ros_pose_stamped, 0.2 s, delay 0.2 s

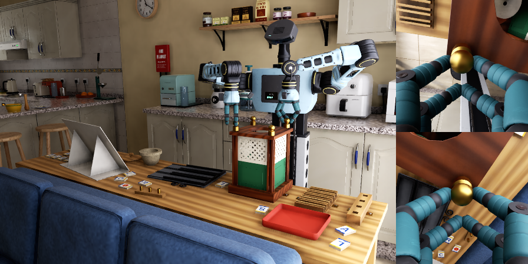R 551 -83 304, 0 0 -100, 92 38 0, 20, tips 19 -18 130, 19 18 131, -19 6 127, -19 -5 127. L 386 112 301, 0 0 -100, 2 -100 0, 18, tips 19 17 130, 19 -17 131, -19 -5 126, -19 5 126. Base. Camera 1854 474 556, -86 -47 -20, -48 88 -2
right_pose: {position: {x: 0.5509, y: -0.0833, z: 0.3037}, orientation: {x: 0.555, y: 0.832, z: -0.001, w: 0.001}}
right_gripper: {position: 0.0197}
right_thumb: {thumb_x: 0.0186, thumb_y: -0.0178, thumb_z: 0.1303}
right_index: {index_x: 0.0186, index_y: 0.0181, index_z: 0.1312}
right_middle: {middle_x: -0.0186, middle_y: 0.0056, middle_z: 0.1266}
right_ring: {ring_x: -0.0186, ring_y: -0.0053, ring_z: 0.1268}
left_pose: {position: {x: 0.3857, y: 0.1117, z: 0.3005}, orientation: {x: -1.000, y: -0.012, z: 0.001, w: 0.000}}
left_gripper: {position: 0.0176}
left_thumb: {thumb_x: 0.0185, thumb_y: 0.0166, thumb_z: 0.1300}
left_index: {index_x: 0.0186, index_y: -0.0172, index_z: 0.1306}
left_middle: {middle_x: -0.0186, middle_y: -0.0052, middle_z: 0.1259}
left_ring: {ring_x: -0.0186, ring_y: 0.0047, ring_z: 0.1259}
base: {forward: 0.0000, left: 0.0000, turn_left: 0.000}

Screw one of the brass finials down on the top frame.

right_pose: {position: {x: 0.5421, y: -0.0850, z: 0.3031}, orientation: {x: 0.723, y: 0.690, z: -0.002, w: 0.001}}
right_gripper: {position: 0.0049}
right_thumb: {thumb_x: 0.0186, thumb_y: -0.0015, thumb_z: 0.1235}
right_index: {index_x: 0.0186, index_y: -0.0100, index_z: 0.1172}
right_middle: {middle_x: -0.0186, middle_y: -0.0076, middle_z: 0.1195}
right_ring: {ring_x: -0.0186, ring_y: 0.0079, ring_z: 0.1196}
left_pose: {position: {x: 0.3867, y: 0.1111, z: 0.3040}, orientation: {x: -1.000, y: -0.012, z: 0.000, w: 0.000}}
left_gripper: {position: 0.0162}
left_thumb: {thumb_x: 0.0185, thumb_y: 0.0177, thumb_z: 0.1302}
left_index: {index_x: 0.0186, index_y: -0.0194, index_z: 0.1306}
left_middle: {middle_x: -0.0186, middle_y: -0.0064, middle_z: 0.1260}
left_ring: {ring_x: -0.0186, ring_y: 0.0058, ring_z: 0.1260}
base: {forward: -0.0001, left: 0.0002, turn_left: 0.000}
